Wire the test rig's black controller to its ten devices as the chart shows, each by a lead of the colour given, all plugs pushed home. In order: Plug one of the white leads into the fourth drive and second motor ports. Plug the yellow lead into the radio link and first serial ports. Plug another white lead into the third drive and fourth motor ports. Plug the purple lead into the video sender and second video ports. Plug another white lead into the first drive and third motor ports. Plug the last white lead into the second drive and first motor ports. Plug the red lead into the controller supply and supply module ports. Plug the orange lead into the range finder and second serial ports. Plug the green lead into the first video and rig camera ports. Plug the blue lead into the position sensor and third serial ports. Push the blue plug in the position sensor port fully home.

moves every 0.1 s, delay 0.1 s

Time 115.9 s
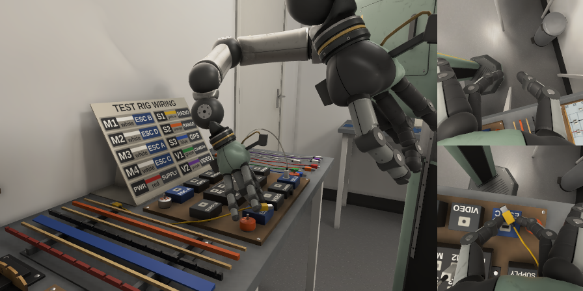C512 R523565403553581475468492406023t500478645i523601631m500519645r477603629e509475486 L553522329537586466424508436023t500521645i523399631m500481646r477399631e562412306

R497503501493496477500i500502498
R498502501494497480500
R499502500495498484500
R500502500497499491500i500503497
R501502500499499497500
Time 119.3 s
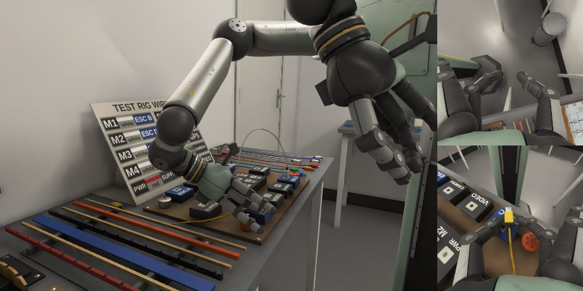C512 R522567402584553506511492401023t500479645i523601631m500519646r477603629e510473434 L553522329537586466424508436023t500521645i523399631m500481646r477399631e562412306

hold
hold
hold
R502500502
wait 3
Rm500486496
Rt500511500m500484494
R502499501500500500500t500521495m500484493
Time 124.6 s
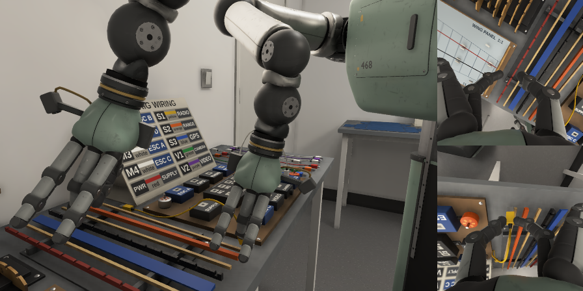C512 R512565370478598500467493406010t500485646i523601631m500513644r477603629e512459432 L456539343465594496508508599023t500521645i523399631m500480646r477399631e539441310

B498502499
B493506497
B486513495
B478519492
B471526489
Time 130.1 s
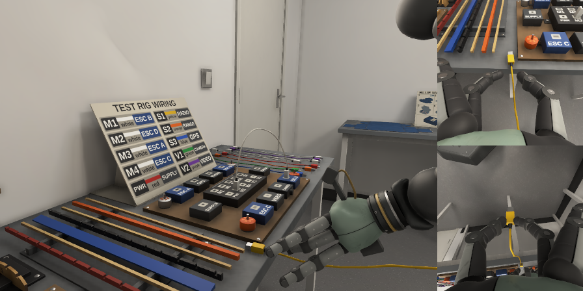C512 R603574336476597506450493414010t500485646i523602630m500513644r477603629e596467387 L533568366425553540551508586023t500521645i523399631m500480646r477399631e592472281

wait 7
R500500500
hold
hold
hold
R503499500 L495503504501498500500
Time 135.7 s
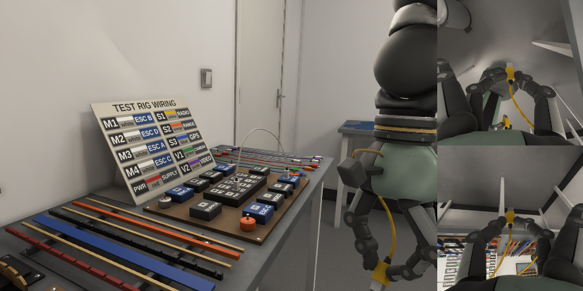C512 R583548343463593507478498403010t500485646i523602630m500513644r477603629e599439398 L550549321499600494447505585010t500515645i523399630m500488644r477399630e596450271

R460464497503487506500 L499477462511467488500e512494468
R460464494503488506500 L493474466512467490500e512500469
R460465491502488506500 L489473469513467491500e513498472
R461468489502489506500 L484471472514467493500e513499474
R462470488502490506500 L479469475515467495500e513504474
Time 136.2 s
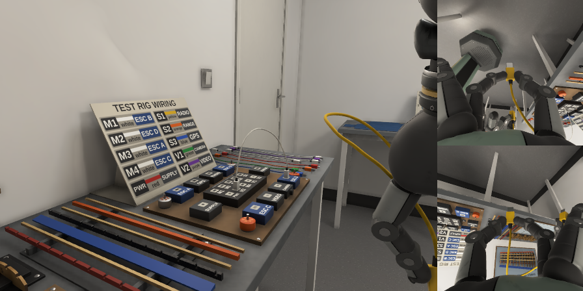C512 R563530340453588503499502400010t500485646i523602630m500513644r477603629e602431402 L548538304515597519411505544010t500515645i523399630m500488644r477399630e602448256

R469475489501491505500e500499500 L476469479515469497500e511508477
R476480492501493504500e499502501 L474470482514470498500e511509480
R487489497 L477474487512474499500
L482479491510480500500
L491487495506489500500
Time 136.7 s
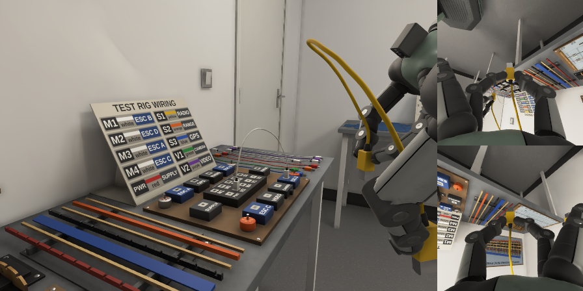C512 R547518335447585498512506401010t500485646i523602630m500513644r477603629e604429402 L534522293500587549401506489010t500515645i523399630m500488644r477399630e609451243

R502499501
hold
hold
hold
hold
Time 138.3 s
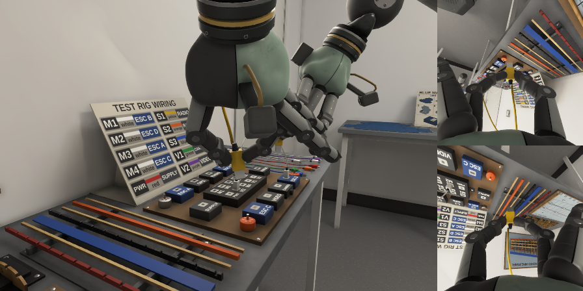C512 R525518382448585509491505401010t500485646i523602630m500513644r477603629e594429440 L500519343507584553400507502010t500515645i523398630m500488644r477398630e562452281

B549472431
B549472432
B548473435
B546474438
B540478445
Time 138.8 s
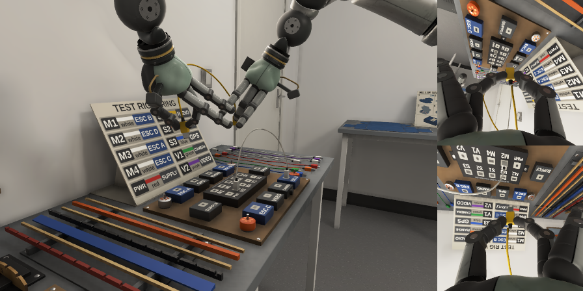C512 R513518437451585521468505405010t500485646i523602630m500513644r477603629e594428472 L480519404520584550404507525010t500515645i523398630m500488644r477398630e529452324

R503498499 B535481450
B529484459
B523488469
B516492479
B508496489
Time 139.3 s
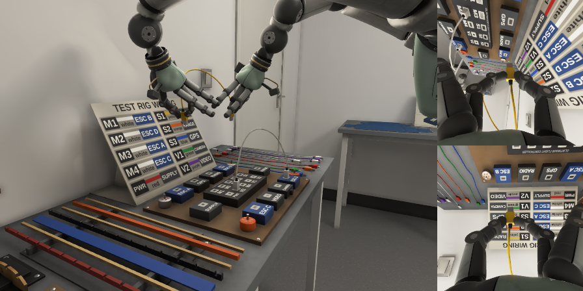C512 R514518480456585529452505413010t500485646i523602630m500513644r477603629e599428501 L475519454528585545410507542010t500515645i523398630m500488644r477398630e508452366

hold
R502498498501501500500
hold
R500500501500500500500
hold
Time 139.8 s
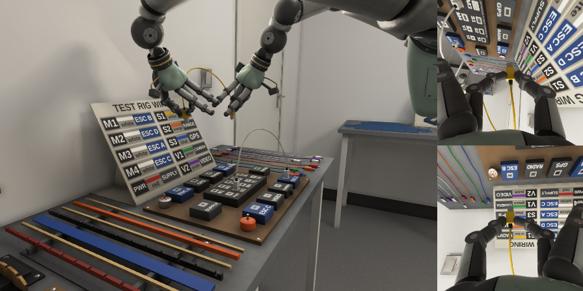C512 R514518481456584531450506413010t500485646i523602630m500513644r477603629e599428501 L475519456529584546410507543010t500515645i523398630m500488644r477398630e508452368

hold
hold
hold
hold
hold
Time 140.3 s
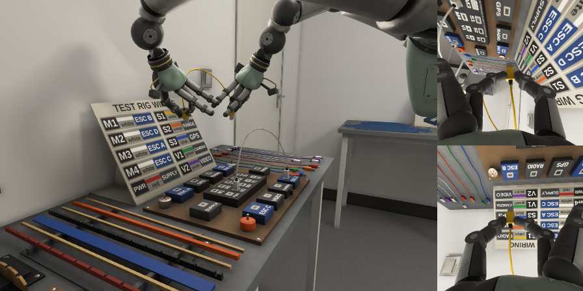C512 R514518482456585530450505413010t500485646i523602630m500513644r477603629e599429501 L475519456529584545410507543010t500515645i523398630m500488644r477398630e508452368

hold
hold
R491499493 L492499491
R480499484500499500500 L480498482500499500500
R471501477 L471498475500498500500
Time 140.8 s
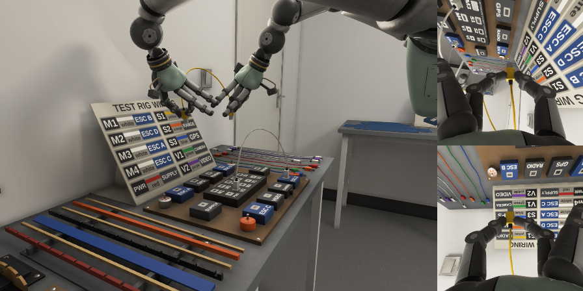C512 R512518481456585530450505413010t500485646i523602630m500513644r477603629e598429500 L474519455529584545410507543010t500515645i523398630m500488644r477398630e508452368

R467503475500499500500 L468498472500498500500
R472511478 L471498474500498501500
R478519483500499501500 L478498480
R487531489e484531487 L489498489
R495539495500499501500e487535497
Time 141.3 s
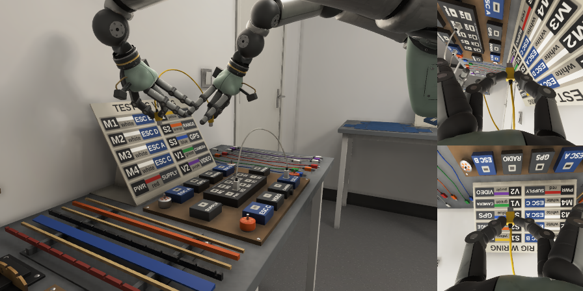C512 R496523469456585530452506413010t500485646i523602630m500513644r477603629e587438484 L457519442527584547409507540010t500515645i523398630m500488644r477398630e508450374

R499546498e490541504 L502499500
R501547499e491544505
R502544500e493541503
R502538500e495534500
R502528500e497523498
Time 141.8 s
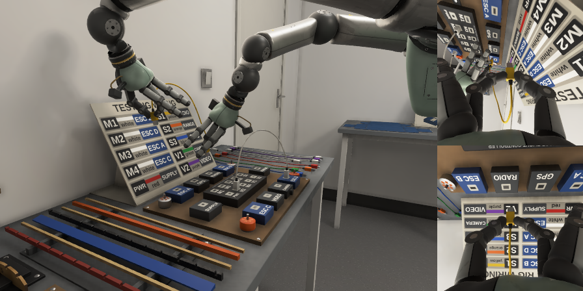C512 R494550468456585529452506412010t500485646i523602630m500513644r477603629e582461485 L456519441527584546409507540010t500515645i523398630m500488644r477398630e509450376

R502520500
R502510500
hold
hold
hold
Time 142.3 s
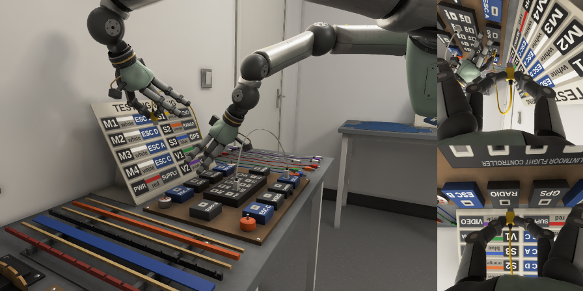C512 R494557468456585529453506412010t500485646i523602630m500513644r477603629e581465485 L456518441527584546409507540010t500515645i523398630m500488644r477398630e509449376

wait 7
R502498501 L504499500
hold
L504499500
hold
hold
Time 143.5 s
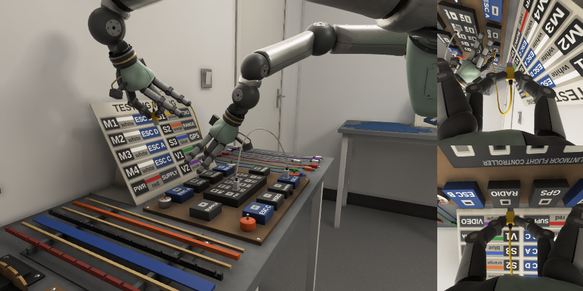C512 R494557468456585529453506412010t500485646i523602630m500513644r477603629e581465485 L457518441527584546409507540010t500515645i523398630m500488644r477398630e509450375

R503502503
R505505505500500501500
R505506507
R504505506
R503505503
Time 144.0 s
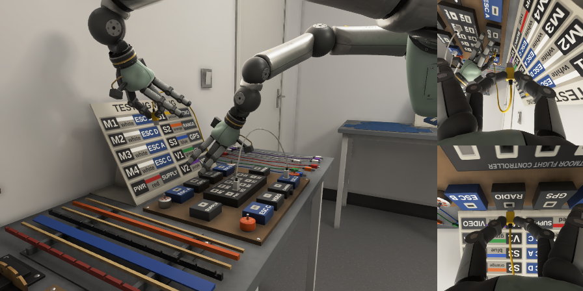C512 R495559470455584529452505412010t500485646i523602630m500513644r477603629e582466487 L457519441527584546409507540010t500515645i523398630m500488644r477398630e509450375

R502504501
R501503500
R501502500
R502502500
hold
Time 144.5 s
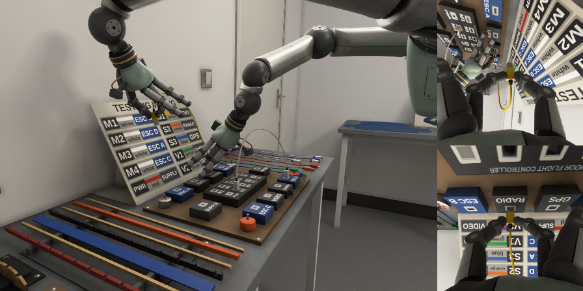C512 R495561471455584530452505412010t500485646i523602630m500513644r477603629e582467488 L457518441527584546409507540010t500515645i523398630m500488644r477398630e509450375

hold
L502499500
hold
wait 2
Rt500512495i500499500m500490497r500497502
Rt500523488i500497503m500475488r500494505
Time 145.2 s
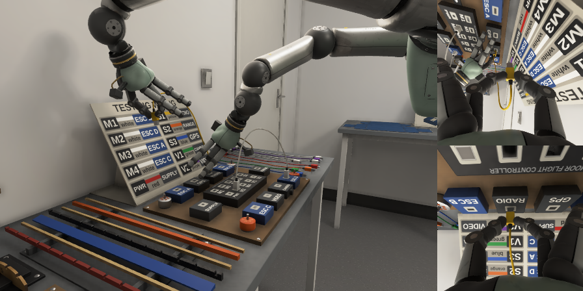C512 R495562471455584530452505412010t500485646i523602630m500513644r477603629e582467488 L457518441527584546409507540010t500515645i523398630m500488644r477398630e509450375

Rt500531482i500494505m500464478r500494505
Ri500494505m500463477r500494505
R502502500t500529483i500493505r500494505
R501504501i500494504r500493505
R501505501499501501500t500528484i500495503r500493504e501511502
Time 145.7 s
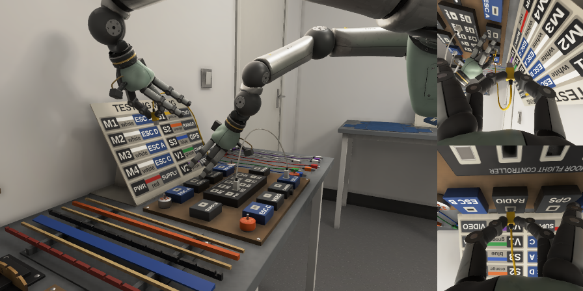C512 R495562471455584530452505412009t500487645i523594637m500514644r477595635e582467488 L457518441527584546409507540010t500515645i523398630m500488644r477398630e509450375

R501507500i500495503r500493504e500514503
R501507501499500500500i500494504r500493504e500511502
R501508501i500494503r500493504
R500510501499500500500r500493504
R500511501i500498501r500494503
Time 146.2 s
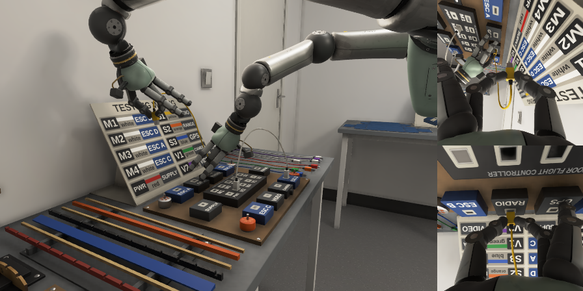C512 R495563471454584529452504412009t500487644i523585642m500514644r477584642e582471489 L457518441527584546409507540010t500515645i523398630m500488644r477398630e509450375

R500509501t500529483i500495502
hold
hold
Ri500494503m500463478
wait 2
R500507501t500515493i500497502m500479491
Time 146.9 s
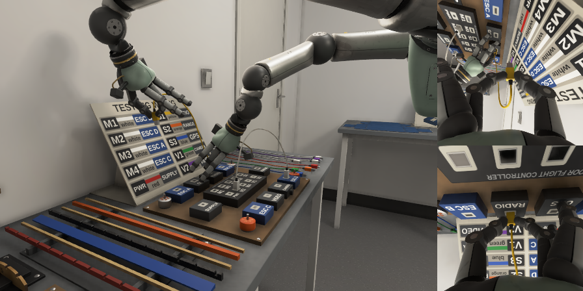C512 R495564471454584528452502413009t500487644i523584642m500514644r477578645e583472490 L457518441527584546409507540010t500515645i523398630m500488644r477398630e509450376

R500505501t500499500i500500499m500499500
R500503501i500500499m500500501
R500501501
R501499500t500500499i500499501m500500499
R501497500i500500501m500500499
R501491500t500498500i500498501m500502499
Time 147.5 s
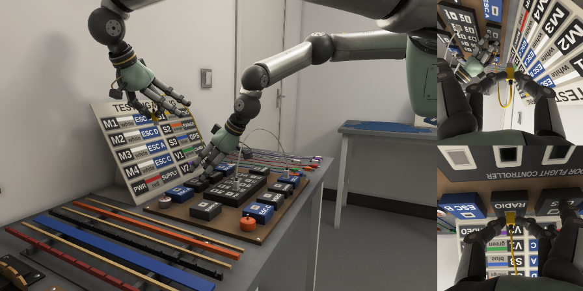C512 R495565471454585527452502412014t500485645i523585641m500516645r477578645e583471490 L457519441527584546409507540010t500515645i523398630m500488644r477398630e509450375

R501483500t500498500i500498501m500502500
R502473500t500498500i500499501
R502464500t500496500i500507497r500508496
R502456501t500496500i500511494m500502501r500514492
R504452500i500513491r500514492e503472501
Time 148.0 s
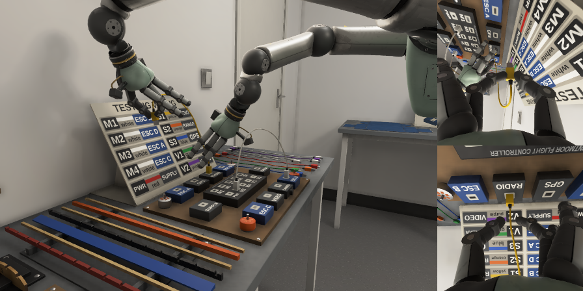C512 R495551471454584528452503412019t500481645i523588640m500518645r477582643e583465491 L457518441527584546409507540010t500515645i523398630m500488644r477398630e509449375

R508451497i500510493m500501501r500513491e505469501 L504498500500499500500
R515453493t500499500i500508493m500501501r500511492 L506497498500498500500
R524460490500500499500r500509493e508471503 L512493495500494500500
R531466489499500498500i500503497e511466503 L519489492500489501500e502500451
R538474492497500496500i500502498e514465506 L526484490500484502500
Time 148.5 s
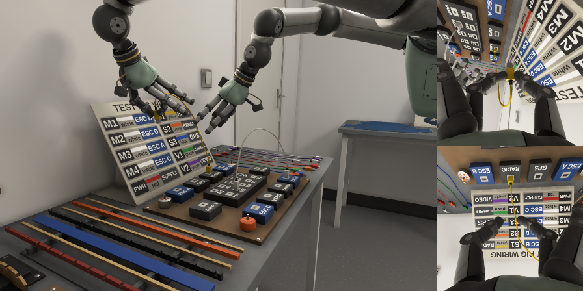C512 R502527468454585527452503412024t500479645i523601631m500520646r477601630e587448494 L459517440524585548406507534010t500515645i523398630m500488644r477398630e508450368

R542482498495501493500e518464509 L531482490500481502500
R545490507493501489500e522466514 L535484494500477503500
R549495516490500485500i500501500e525477524 L538488498500474503500
R550498520489500484500e525492533 L539493503500473502500
R551499522488501483500e526496534 L540498507500472502500
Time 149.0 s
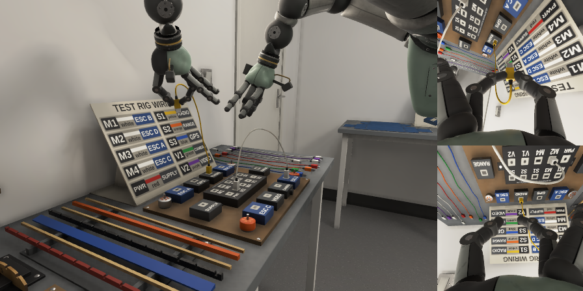C512 R526520469470594516452500412024t500479645i523603629m500520646r477602629e598430502 L475509436497585552400501492010t500515645i523398630m500488644r477398630e514454336

R551500521487501482500e526493528 L539502510499473502500
R552500520487501482500e526496528 L538505511499473502500
R551500520488501483500e525503528 L537509513498473502500
R551500521488501482500e524507527 L537511516498472501500e487479546
R549501521488501483500e524500520 L536514518498472501500e490467561
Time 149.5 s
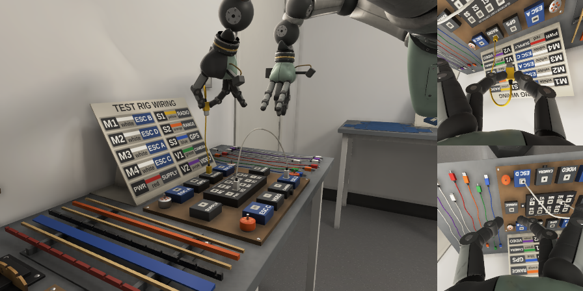C512 R554520479500600495450495413024t500479645i523603629m500520646r477602629e614428519 L495512442468585542417496444010t500515645i523398630m500488644r477398630e514452337

R548501520488502484500e523498516 L534516518497473501500e496459573
R542500517490502486500e518502513 L528521514498477501500e503464572
R534500513492501488500e512505511 L522527511498482501500e507474564
R520500507495500492500e506504505 L514535506499488501500e503494551
R508500502 L507542502500494500500e498513534
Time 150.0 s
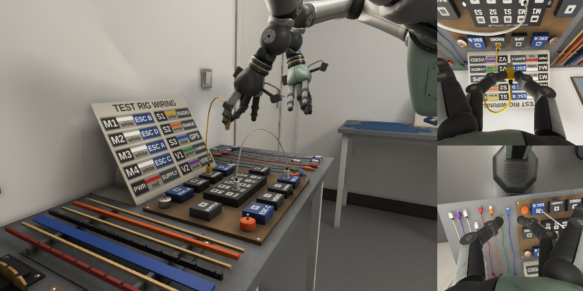C512 R576520488524594476447492416024t500479645i523603629m500520646r477602629e626428528 L509524450452585522447492416010t500515645i523398630m500488644r477398630e513434371

R501500499 L503547499500498500500
L501549498
L501546498
L502540499
L502531500501500500500e497520509
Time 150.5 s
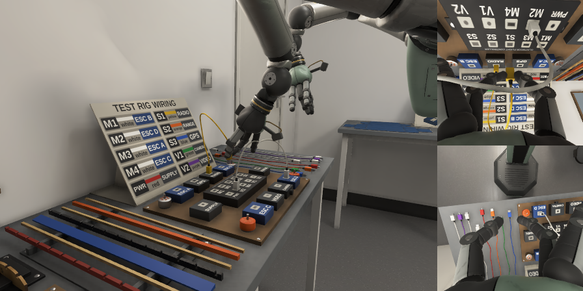C512 R576520488526594476447493416024t500479645i523603629m500520646r477602629e627429529 L510550450451585520450491414010t500515645i523398630m500488644r477398630e511447385

L502522500e498514506
L501511500
hold
hold
hold
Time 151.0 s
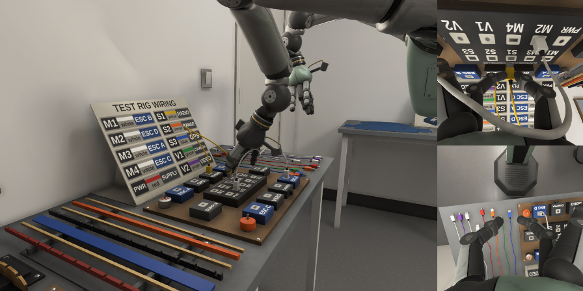C512 R577520488526594476447493416024t500479645i523603629m500520646r477602629e626429529 L510558450451585520450492414010t500515645i523398630m500488644r477398630e510453388

hold
hold
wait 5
R501500499 L500500499
hold
L500499499500499500500
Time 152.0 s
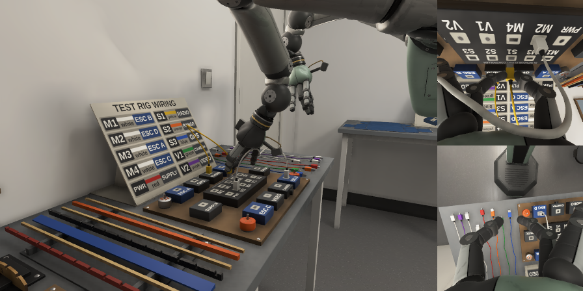C512 R577520488526594476447493416024t500479645i523603629m500520646r477602629e626429529 L510558450452585521450492414010t500515645i523398630m500488644r477398630e509453387

hold
hold
L500503499
L499506497501499500500
L499506497
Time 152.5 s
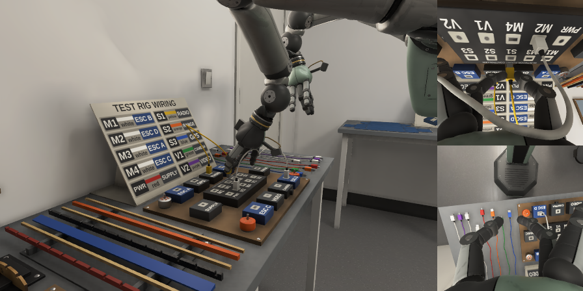C512 R577520488526594476447493416024t500479645i523603629m500520646r477602629e626429529 L510558450451585520450492414010t500515645i523398630m500488644r477398630e509454387

L500505498
L500504499
L500504500
L501503500
L501503499
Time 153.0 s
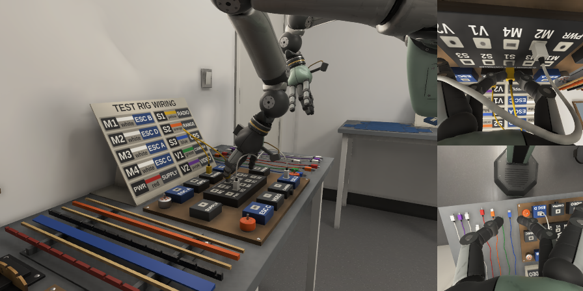C512 R576520488526594476447493416024t500479645i523603629m500520646r477602629e626429529 L509562449451585520451493413010t500515645i523398630m500488643r477398630e509456387

L501503499
hold
hold
hold
hold
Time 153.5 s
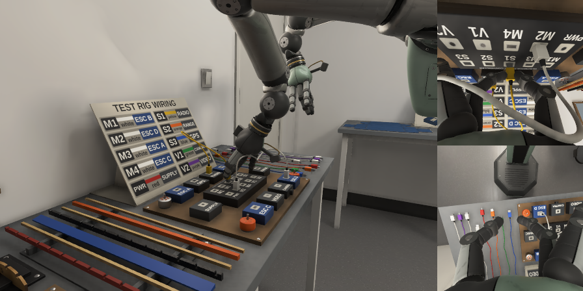C512 R577521488526594476447493416024t500479645i523603629m500520646r477602629e626429529 L509562449451585520451493413010t500515645i523398630m500488643r477398630e509457387

hold
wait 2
Lt500494498i500499499m500500501r500499499
L501502499t500483492i500502501m500516494r500502501
L501503499501500499500t500473485i500505504m500531483r500505504
L501505499501499499500t500471483i500507505m500537478r500507505
